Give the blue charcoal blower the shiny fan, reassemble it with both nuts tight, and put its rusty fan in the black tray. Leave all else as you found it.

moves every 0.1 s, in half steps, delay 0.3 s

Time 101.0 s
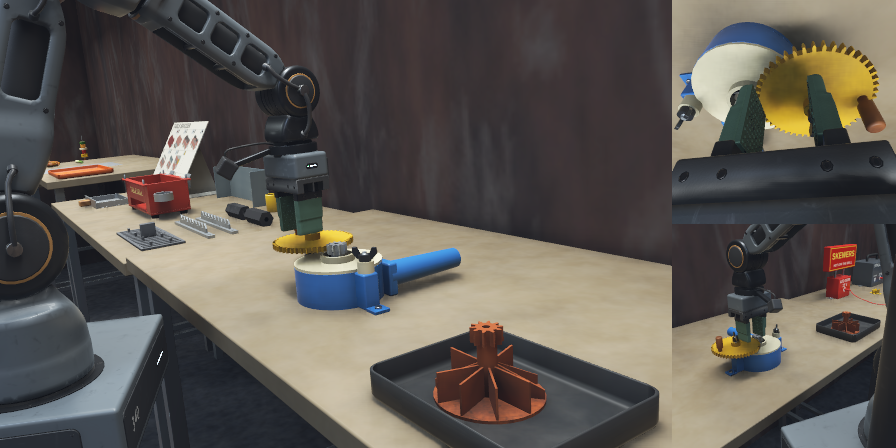C511 R483546474500600500444500583040e423455430

R559500535500486500500
R552500513500486500500
R540500493502486500500
R521500471500486500500
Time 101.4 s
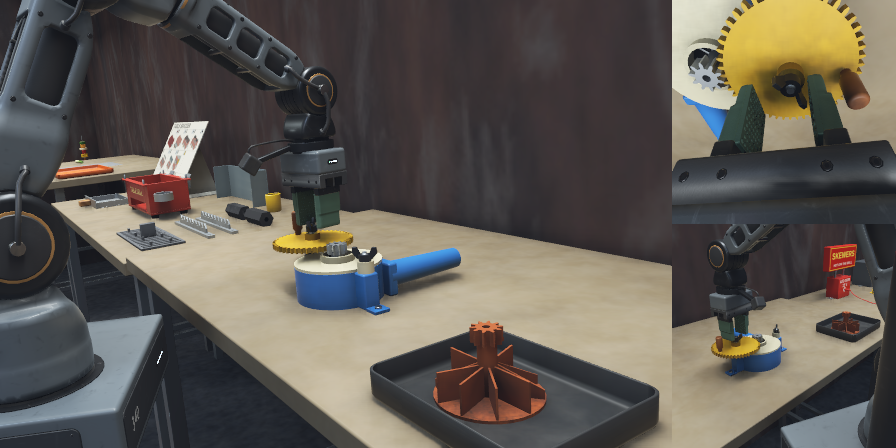C511 R493546483499600500435500576040e431459437

R501500456500486498500
R479500448500484498500
R463500449500484500500
R455500461500484500500
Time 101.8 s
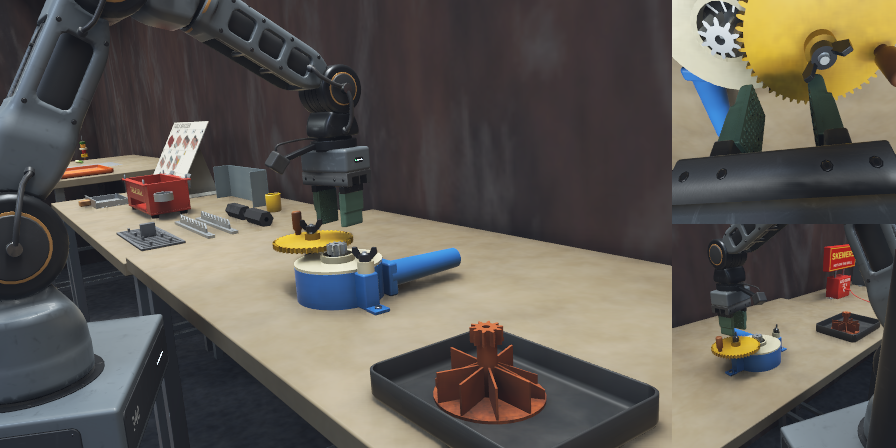C511 R497546478500600500427500568040e433459436

R456500481500486500500
R464500505500486500500
R477500527500486500500
R495500548498484500500
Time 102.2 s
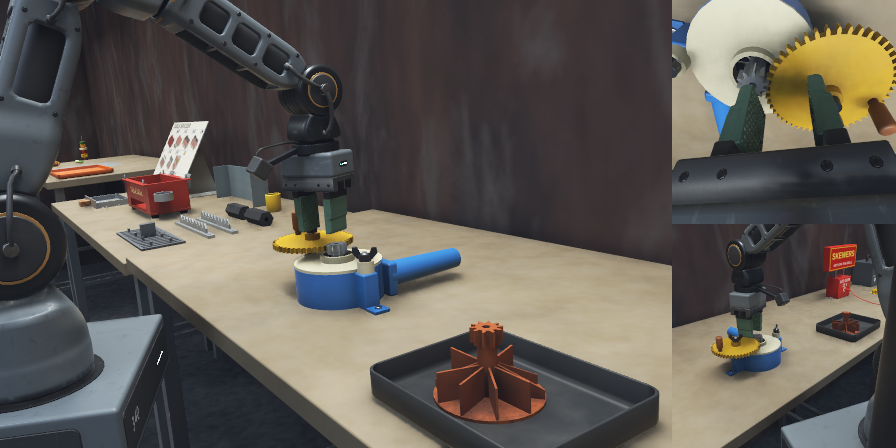C511 R489546470500600500420500560040e426455431

R509502558498482502500
R507508544500474502500
R497512522502470500500
R494508504502478500500
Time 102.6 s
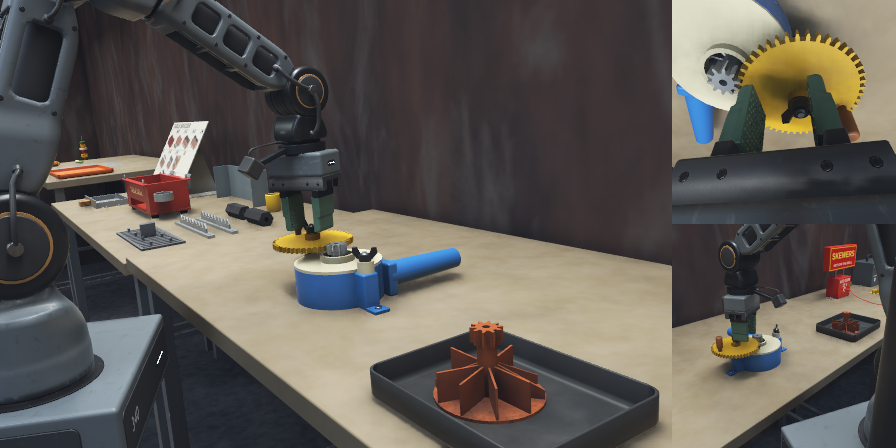C511 R487546479500600499413500550040e427457434

R498504500
R502502498500500500500
hold
R500500500500500500460
